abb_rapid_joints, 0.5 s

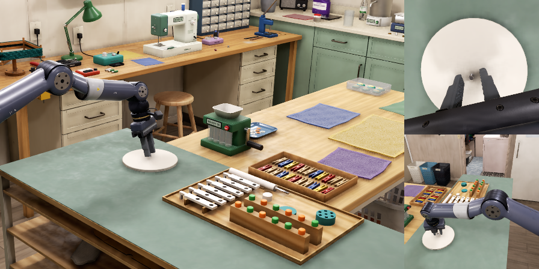R joints 3 79 24 -14 72 69, 753 -90 39, 9 -23 -97, -93 -37 0, 30. Torso joints 581. Base. Camera -638 -1587 869, 70 63 -35, 68 -73 4
MoveAbsJ [3.2,78.5,23.9,-13.8,71.8,68.9], vmax, fine, tool0;
g_MoveTo 30.0;
Set_torso [581.3];
Set_base [0.0,0.0,0.0];

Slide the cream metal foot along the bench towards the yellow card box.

MoveAbsJ [3.3,78.9,23.6,-13.8,71.9,68.8], vmax, fine, tool0;
g_MoveTo 0.0;
